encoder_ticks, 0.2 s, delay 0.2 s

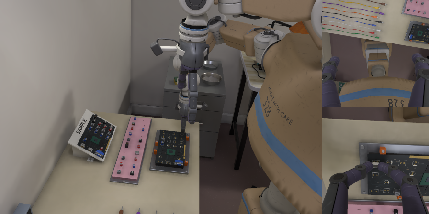R joints 72 76 -104 117 -63 -18 50, 242 -433 48, 0 0 -100, 21 98 0, 8, tips 0 -13 146, 0 12 146. L joints 158 -16 -133 74 -31 78 -72, 347 8 470, 0 0 -100, 0 -100 0, 126, tips 0 75 146, 0 -74 147. Torso joints 571. Base. Camera 493 626 848, -12 -83 -54, -99 11 6
2870,2910,865,3381,1329,1843,2613,8,0,-13,146,0,12,146,3844,1871,531,2892,1695,2931,1227,126,0,75,146,0,-74,147,571,0,0,2048

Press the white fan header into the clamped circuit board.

2867,2908,865,3378,1334,1842,2610,0,0,-4,142,0,0,141,3844,1871,531,2892,1695,2931,1227,126,0,75,146,0,-74,147,571,0,0,2048
